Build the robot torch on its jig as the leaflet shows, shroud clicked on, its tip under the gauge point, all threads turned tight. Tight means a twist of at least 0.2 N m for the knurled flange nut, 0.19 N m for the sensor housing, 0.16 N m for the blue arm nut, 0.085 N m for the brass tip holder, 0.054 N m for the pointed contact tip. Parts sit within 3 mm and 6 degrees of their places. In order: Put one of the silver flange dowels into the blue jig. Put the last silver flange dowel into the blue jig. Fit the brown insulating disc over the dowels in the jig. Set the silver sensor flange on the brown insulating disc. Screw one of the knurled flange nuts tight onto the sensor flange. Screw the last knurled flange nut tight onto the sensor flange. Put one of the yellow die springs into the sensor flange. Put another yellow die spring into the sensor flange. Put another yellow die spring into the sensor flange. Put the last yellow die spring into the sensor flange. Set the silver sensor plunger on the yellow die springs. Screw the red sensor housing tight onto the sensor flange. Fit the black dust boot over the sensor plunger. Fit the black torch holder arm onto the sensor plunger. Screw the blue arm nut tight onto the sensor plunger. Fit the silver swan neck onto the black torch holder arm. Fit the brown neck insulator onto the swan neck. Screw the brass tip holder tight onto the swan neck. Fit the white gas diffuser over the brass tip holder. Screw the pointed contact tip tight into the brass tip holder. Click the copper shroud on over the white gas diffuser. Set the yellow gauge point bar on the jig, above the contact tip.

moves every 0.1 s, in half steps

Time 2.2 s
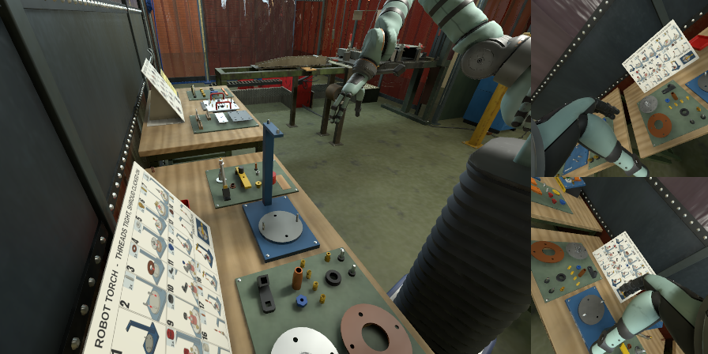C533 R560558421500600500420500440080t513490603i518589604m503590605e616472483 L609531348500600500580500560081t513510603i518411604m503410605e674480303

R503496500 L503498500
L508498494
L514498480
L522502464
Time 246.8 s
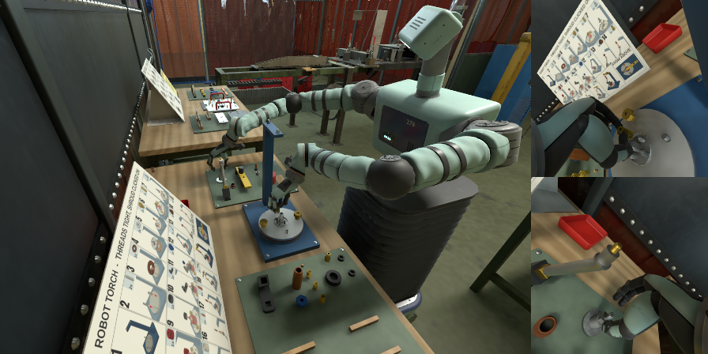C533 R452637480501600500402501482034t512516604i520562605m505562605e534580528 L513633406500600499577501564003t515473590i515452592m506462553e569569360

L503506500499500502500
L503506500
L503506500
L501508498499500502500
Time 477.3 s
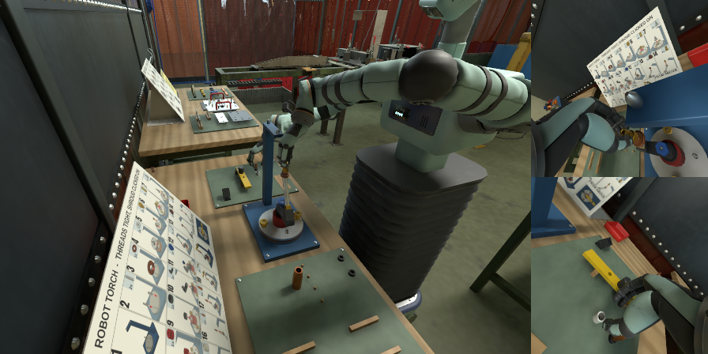C533 R494640494500600500406500465029t513518604i520560605m506560605e574594548 L517587405499600501552499585007t513471605i520452606m506452606e575521369

L503498497500512500500t500500499i500502499m500504499
L503498500500548500500t500493497i499504498
L503498500500588503500t501487495i498506497m499504497
L504498495500604503500t501481493i498506496m499505496
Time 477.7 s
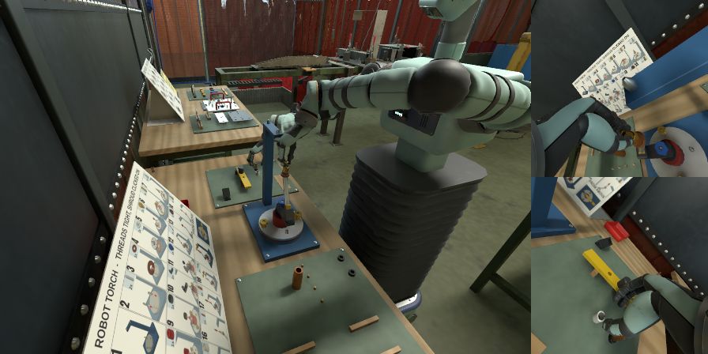C533 R494640494500600500406500465029t513518604i520560605m506560605e574594548 L517587405499600501579500561004t514472605i520455606m505455605e578525358

L504498495500608503500m499504497
L504498498500608503500t499483494i498508496
L503498500499608502500t499486495i498511496
L503498500500608500500i498513495
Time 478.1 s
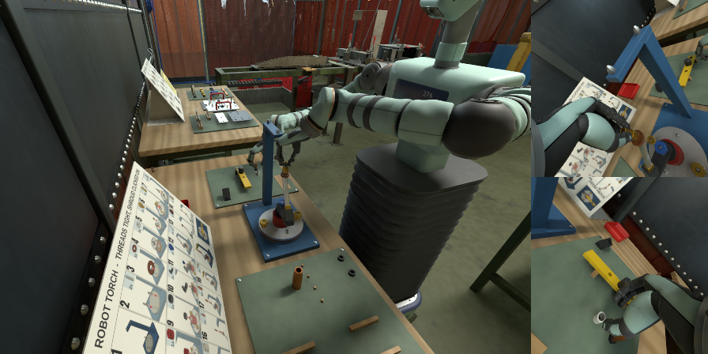C533 R494640494500600500406500465029t513518604i520560605m506560605e574594548 L517587405500600500599500483000t516467604i521451606m504457603e586536342

L501496498502608501500t497489496m501501500
L500496497503608503500
L500496497502608501500t497489495i496509496m500502499
L503496500502608501500
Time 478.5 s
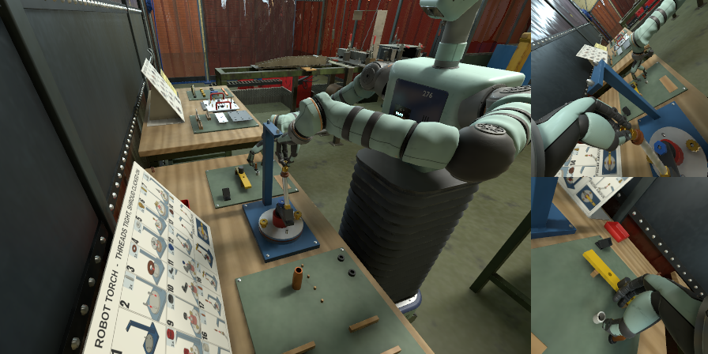C533 R494640494500600500406500465029t513518604i520560605m506560605e574594548 L517587404500600500564500423000t516465603i523453606m505459603e587545341

L503496503502608501500
L502498501500608503500
L503496503500600503500t496491497i497513496
L503496503500562500500
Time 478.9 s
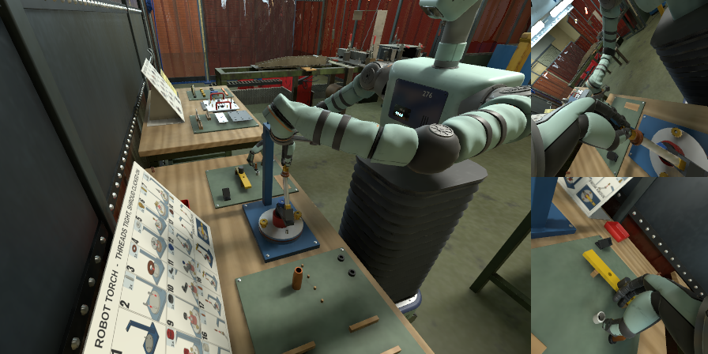C533 R494640494500600500406500465029t513518604i520560605m506560605e574594548 L517587404499600502488501401000t518463602i521451606m504462601e578549356

L504496501500524500500
hold
L504498498499500502500
hold
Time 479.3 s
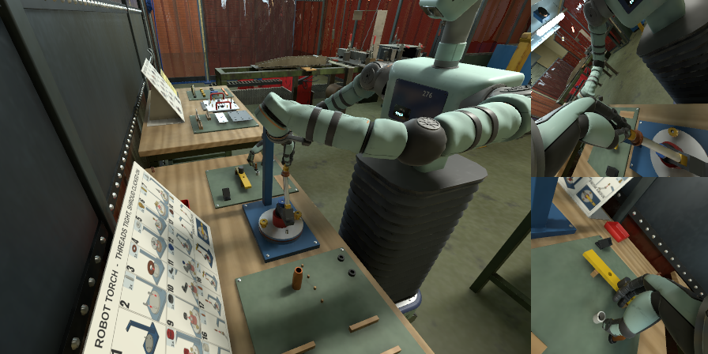C533 R494640494500600500406500465029t513518604i520560605m506560605e574594548 L517587405499600502469501405000t516460602i520459604m504463600e576548360

hold
Lt500494497m501500501
L503498500
hold
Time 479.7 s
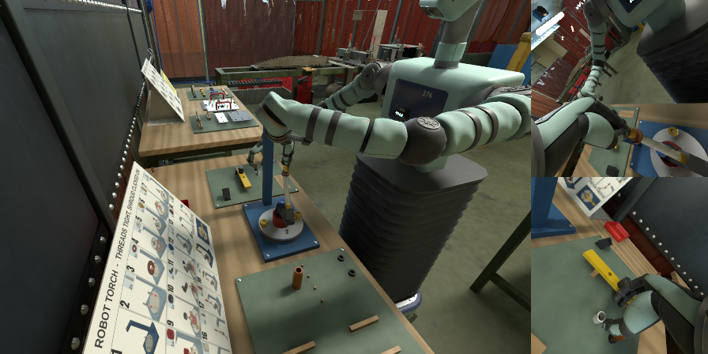C533 R494640494500600500406500465029t513518604i520560605m506560605e574594548 L517587405499600502469501405000t514460602i519460604m505462601e576548360

Lm500500501
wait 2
Lt500498499i499502499m500497502
Lt500507501i500494500m501489503
Lt499516502i502488501m500483504
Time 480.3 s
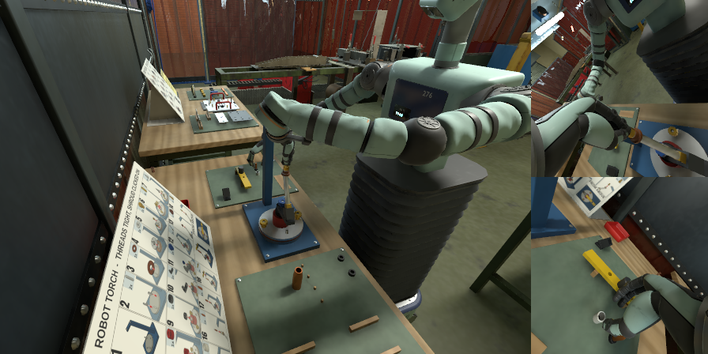C533 R494640494500600500406500465029t513518604i520560605m506560605e574594548 L517586405499600502469501405000t513460601i520457605m505461601e576548360

Lt499518502i501488501m500482504
Li501489501m500483504
Lt499507501i500492501m501485503
Lt500502501m501486503
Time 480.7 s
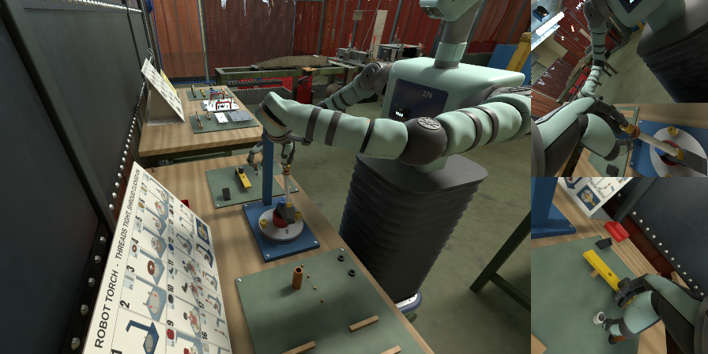C533 R494640494500600500406500465029t513518604i520560605m506560605e574594548 L517586404499600502469501405016t512476603i521447605m505449603e576548360

Li499496500
Li498497500m502488503
Lm502489503
hold
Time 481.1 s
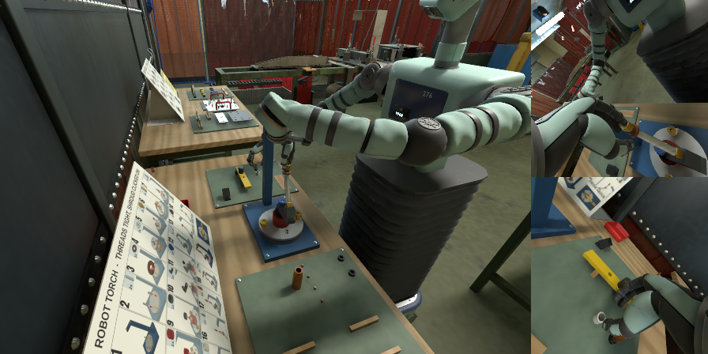C533 R494640494500600500406500465029t513518604i520560605m506560605e574594548 L517586404499600502469501405021t512478604i520443605m505445604e576548359

Li499499500m502490503
Li499499500m502490503
L506496505
L506492505500498500500
L505488507500496500500e499506504
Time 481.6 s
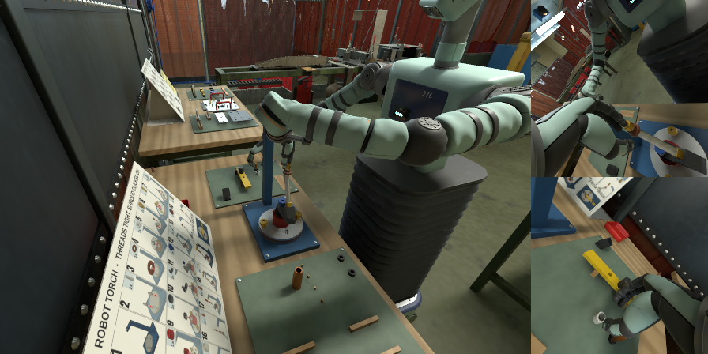C533 R494640494500600500406500465029t513518604i520560605m506560605e574594548 L517586404499600502470501405021t512478604i519445605m506442606e576548359

L506482505500494500500i500498501m501493502e497506503
L506478505500494500500e499500502
L506480502500496500500i501496501m500498501
L503482500500496500500i501499500m499506498
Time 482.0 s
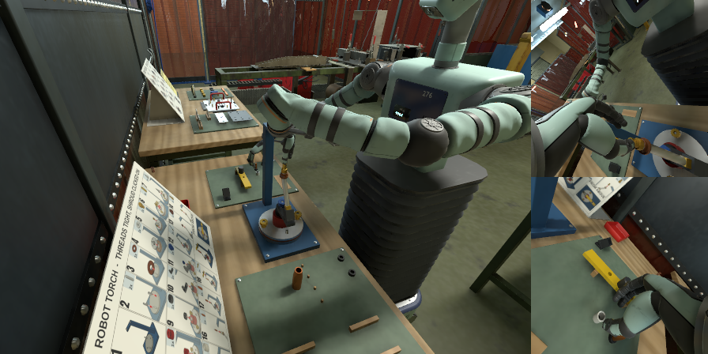C533 R494640494500600500406500465029t513518604i520560605m506560605e574594548 L517582405499600501474501403025t512478604i519443606m507436608e576548358

L503484497500492500500i501501500m499508498
L503490497501460498500
L504496498501420498500
L505496497501398498500
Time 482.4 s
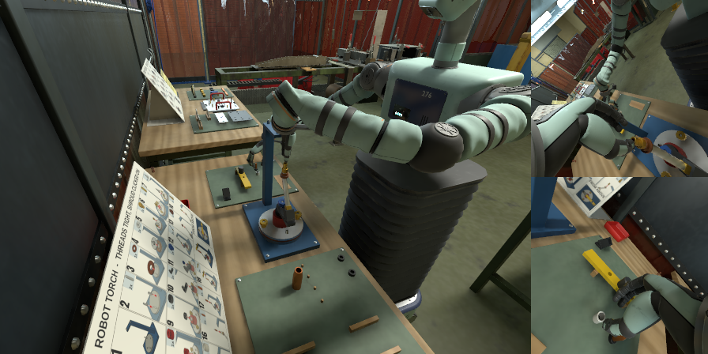C533 R493640494500600500406500465029t513518604i520560605m506560605e574594548 L517581405500600501496501400021t512478604i520444606m506443606e581548350

L504496498503394500500
L504496501503394500500
L504496501503394500500
L503498503503394500500
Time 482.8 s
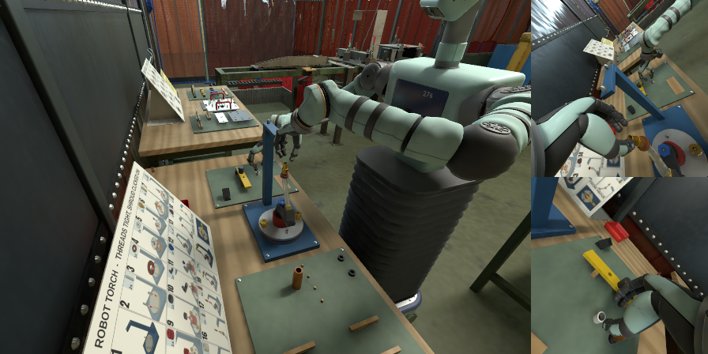C533 R494640494500600500406500465029t513518604i520560605m506560605e574594548 L517581405500600501577500436021t512478604i520444606m506444606e588541339

L502496501502396501500
L501494498502430501500
L503496500502472501500
hold
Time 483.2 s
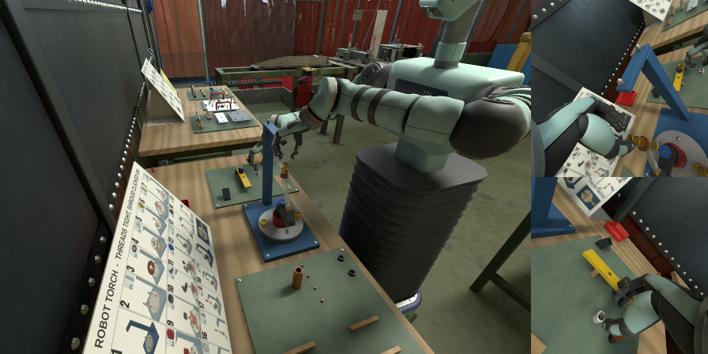C533 R494640494500600500406500465029t513518604i520560605m506560605e574594548 L517580405499600502598501482021t512478604i520444606m506444606e587534341

hold
hold
hold
Li500499500
Lt500505501i499493501m499506496
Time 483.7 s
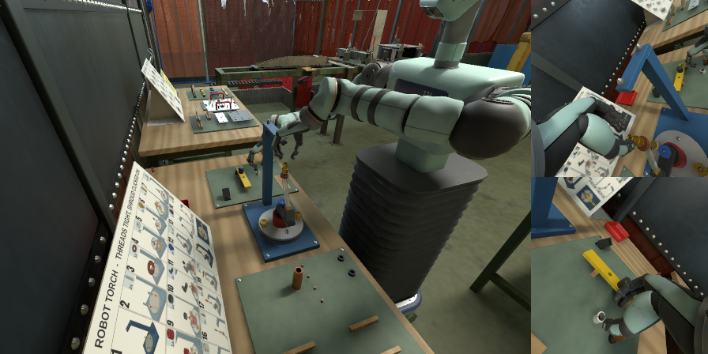C533 R494640494500600500406500465029t513518604i520560605m506560605e574594548 L517580405499600502599501483021t512478604i520444606m506444606e587534341

Lt500517502i497481502m499516483
Lt500527500i495473499m499520467
Lt501528498i496475497m499512465
Lm501504475
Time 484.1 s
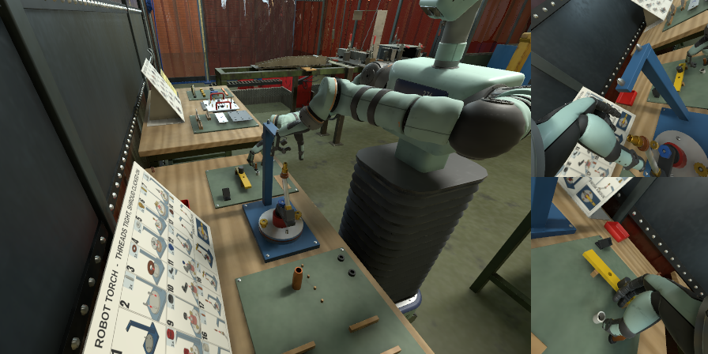C533 R494640494500600500406500465029t513518604i520560605m506560605e574594548 L517580405499600502599501483047t512501605i516418606m504464575e587534341

Li497493498m501500489
Lm501500495
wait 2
Lt499496501i499504501
Lt500491500i500510498
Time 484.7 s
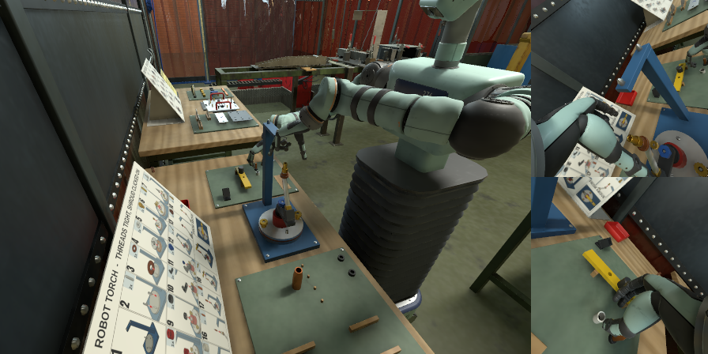C533 R494640494500600500406500465029t513518604i520560605m506560605e574594548 L517580405499600502599501483057t513508604i513414605m505463562e587534341

Lt500488495i500516490
Lt500487489i500514487
Lt500489487i500510489
Lt500489490i500510495
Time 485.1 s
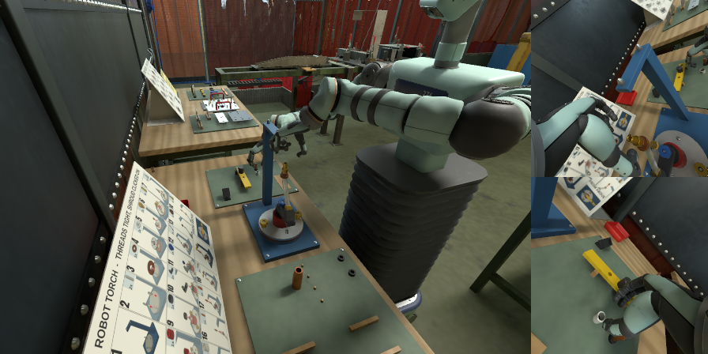C533 R494640494500600500406500465029t513518604i520560605m506560605e574594548 L517580405499600502599501483034t513494595i513431593m505464562e587534341

Lt501489495i501510499
Lt501489498i502511500
Lt501490500i501505500
Lt500496500i500501499
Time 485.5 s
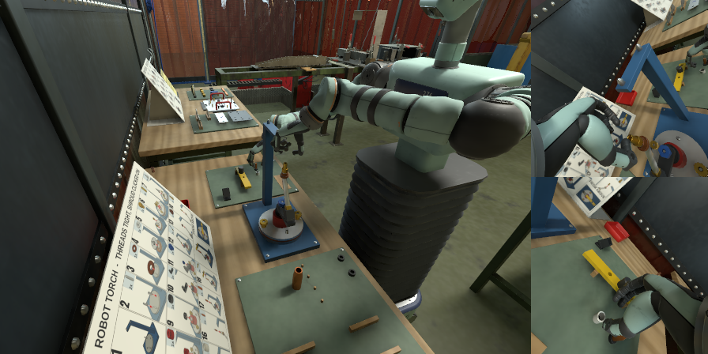C533 R494640494500600500406500465029t513518604i520560605m506560605e574594548 L517580405499600502599501483016t514481591i515442592m505463562e587534341

Lt499501500i500502499m500500499
Lt500505500i500502500m499500500
Lt500499500m500500501
Lt501496500m500500501
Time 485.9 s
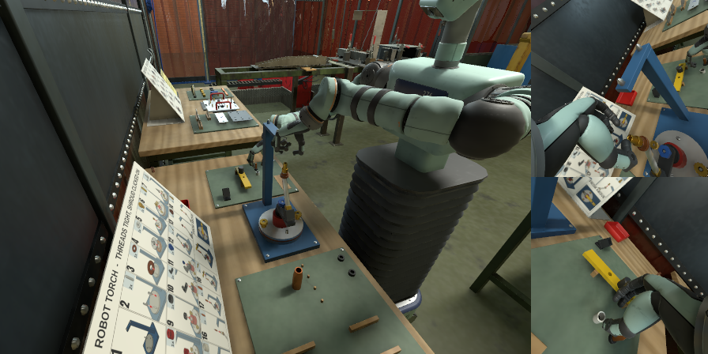C533 R494640494500600500406500465029t513518604i520560605m506560605e574594548 L517580405499600502599501483015t514481591i514444591m505464562e587534341

hold
Lt500499499i500503499m500500499
Lt500501500i500501500m500500499
Lt500500499i500501500
Lt500496499i500503499m500500499
Lt500498500i500499500m500500501
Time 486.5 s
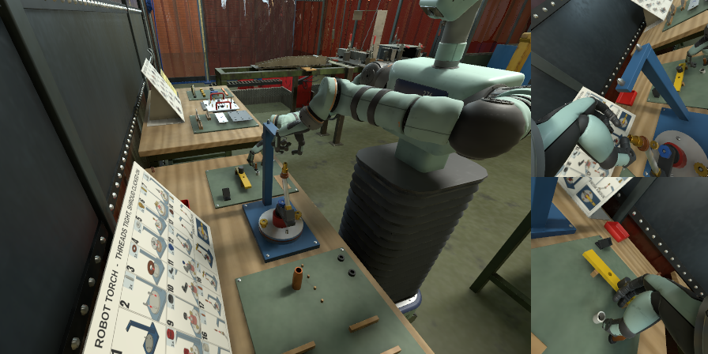C533 R494640494500600500406500465029t513518604i520560605m506560605e574594548 L517580405499600502599501483011t514478590i515446591m505464562e587534341

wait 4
L503498497
hold
hold
L501508496
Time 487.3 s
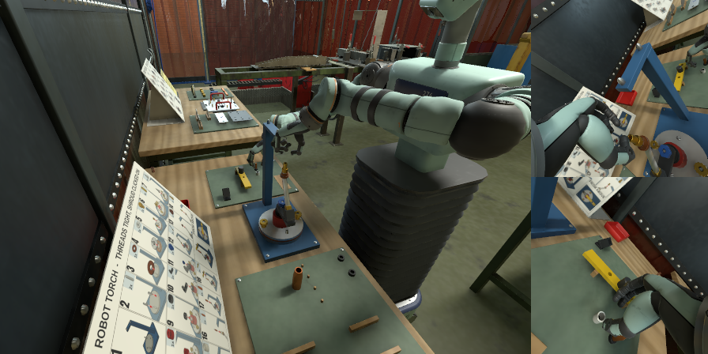C533 R494640494500600500406500465029t513518604i520560605m506560605e574594548 L517581405499600502599501483010t514477590i515444591m505464563e587534341

L498522493501502498500
L498532493
L498536493501500498500
L501532493
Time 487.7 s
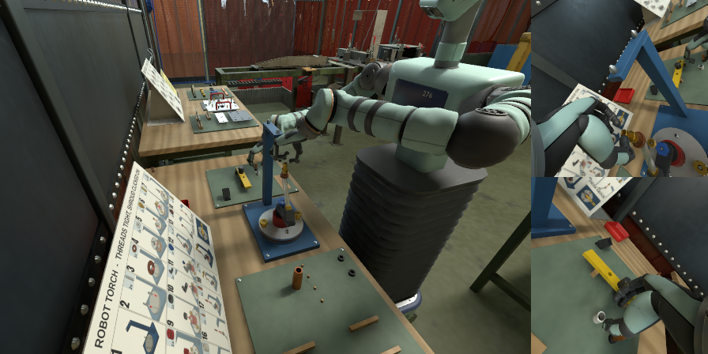C533 R494640494500600500406500465029t513518604i520560605m506560605e574594548 L516586404500600502598500482010t514477590i515444591m505464563e587539341

L503524497
L503512500
L503502500
hold
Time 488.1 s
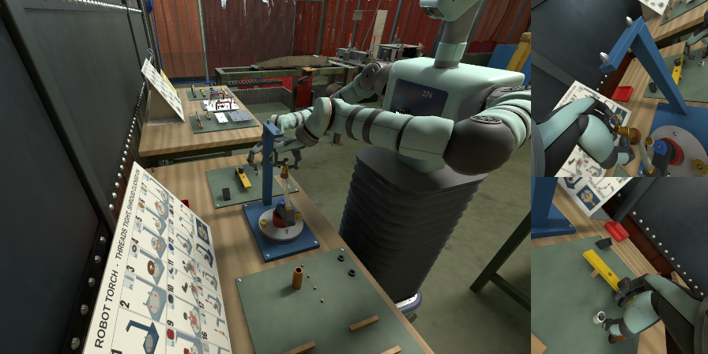C533 R494640494500600500406500465029t513518604i520560605m506560605e574594548 L516591403501600503598500483010t514477590i515444591m505464563e587541341

hold
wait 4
L504496501
L503496503
hold
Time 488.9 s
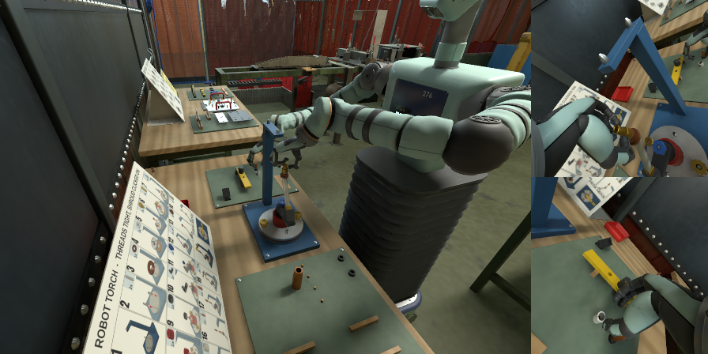C533 R494640494500600500406500465029t513518604i520560605m506560605e574594548 L516591404501600503598500483010t514477590i515444591m505464563e587541341

hold
hold
L503498500500502500500t500496500i500505500
L503498500500504500500
L503496500502504501500
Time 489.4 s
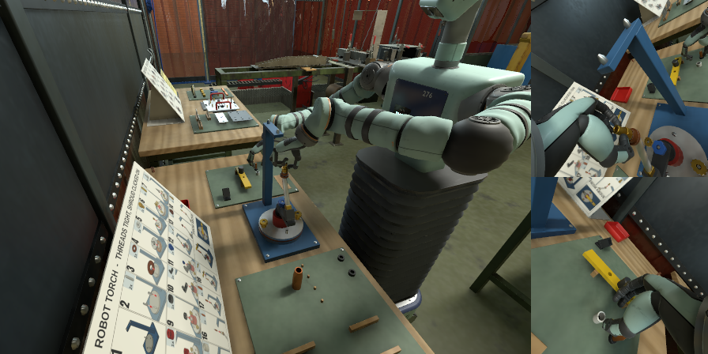C533 R494640494500600500406500465029t513518604i520560605m506560605e574594548 L516591404501600503598500481005t514474590i515448591m505464563e587541341

L503496500502504501500t501498500i501505500
L504498498500506500500i501505500
Lt500498500
L501498498500504500500t500499498i500503498m500500499
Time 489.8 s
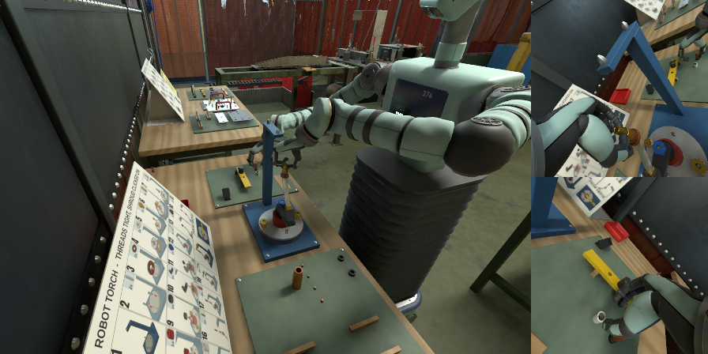C533 R494640494500600500406500465029t513518604i520560605m506560605e574594548 L516591404501600503597500478003t515473591i516451592m505464563e587541341

L501498498500506500500t501491495i502509494m500500498
Lt502484490i503514489m500500497
L504496498499504502500t502483490i503515489m500500497
L504496498500504500500t502483491i502516490m500500497
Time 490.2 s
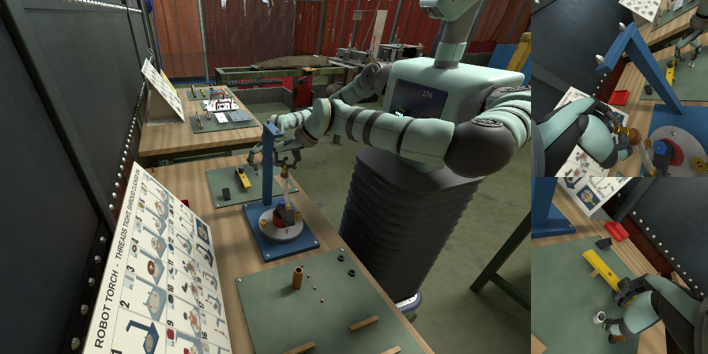C533 R494640494500600500406500465029t513518604i520560605m506560605e574594548 L516592404500600502596500474002t515472589i516452591m505464559e587542340

L503496500502506501500t502487494i502512493m500500497
L503496500502520501500t501492497i501508496
L504496498500532500500m500500497
L503496497499538502500
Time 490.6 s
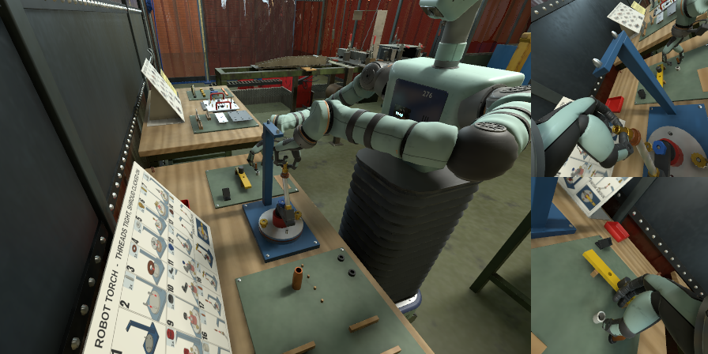C533 R494640494500600500406500465029t513518604i520560605m506560605e574594548 L516591404501600503592501461002t515472590i515452592m505464557e588543339

L503498500500540503500m500500497
L503498500502538501500
L503498500500538500500
L503498500500538500500m500499499
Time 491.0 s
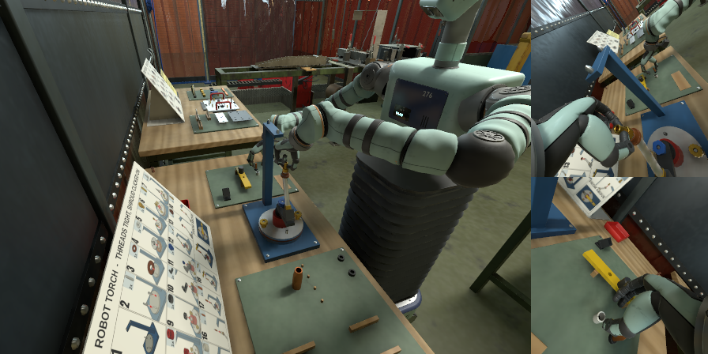C533 R494640494500600500406500465029t513518604i520560605m506560605e574594548 L516591404501600503574501432002t517472590i515452592m505464554e589546339

L503498497502538501500t498492496
L503498500502540501500m500499499
L503498500499540502500
L504498498499538502500
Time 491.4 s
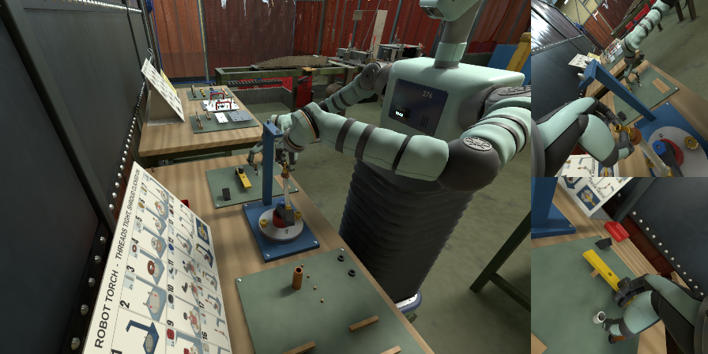C533 R494640494500600500406500465029t513518604i520560605m506560605e574594548 L516591404500600503550502414002t516472590i515452592m505462553e587550342

L504498498500538500500i502509495
L503498500500540500500
L501498498500536503500
L503498497500522503500
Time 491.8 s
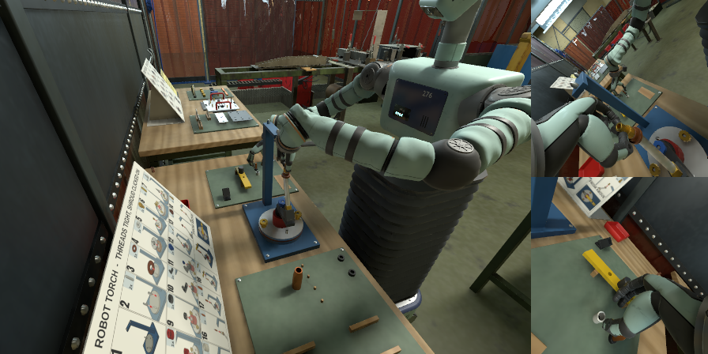C533 R494640494500600500406500465029t513518604i520560605m506560605e574594548 L516591404500600503525503403001t515471590i516452592m505462553e584553346

hold
L504496498
hold
Lt500494497i501506496
L504498498500496500500t500498499i500502499
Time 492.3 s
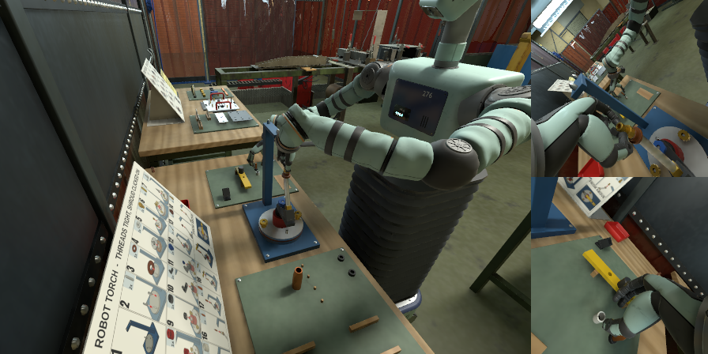C533 R494640494500600500406500465029t513518604i520560605m506560605e574594548 L516591404500600503524503403002t515471590i516452592m505462553e584553347

L503498500498494499500t500501500i500499500
L504498498498492499500t500502500
L504498498500484500500t500503500i500498500
L503498500500454500500t500503500i500497500
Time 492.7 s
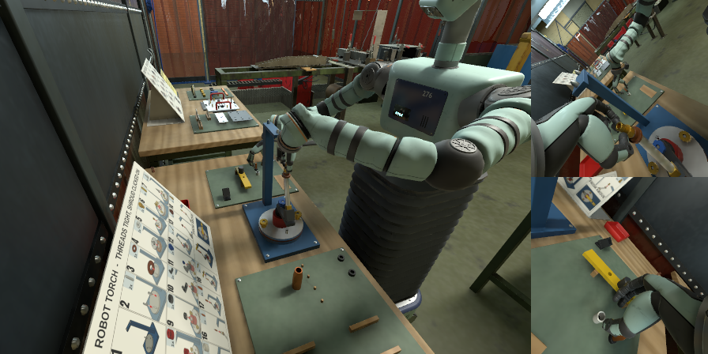C533 R494640494500600500406500465029t513518604i520560605m506560605e574594548 L516592404501600502537502407004t515473590i516451592m505462553e585552345

L503496497500422497500t500505501i499493500m500500501
L504496498501410498500t500503500i499492500m500501505
L504496501500408500500i499495500m500502506
L504496501500406497500t499500500m500501506
